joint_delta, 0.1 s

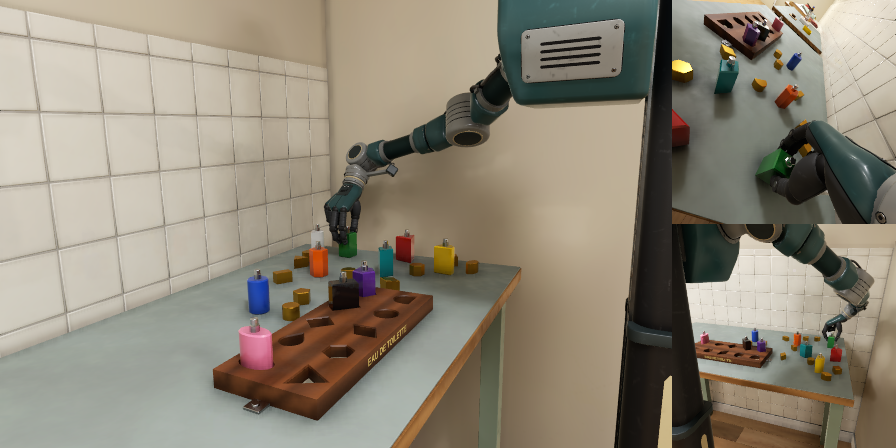R joints 51 42 -50 39 101 -80 -102, 571 -351 50, 0 0 -100, 10 99 0, 28, tips 15 24 124, 24 68 125, 6 67 125, -10 41 59, -21 40 54. Torso joints 844. Base. Camera -20 734 316, 49 -85 -18, -87 -49 -3

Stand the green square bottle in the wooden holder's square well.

R500527507559500490542485t503529490i498486496m499485495r500501497l500500498 B500500500
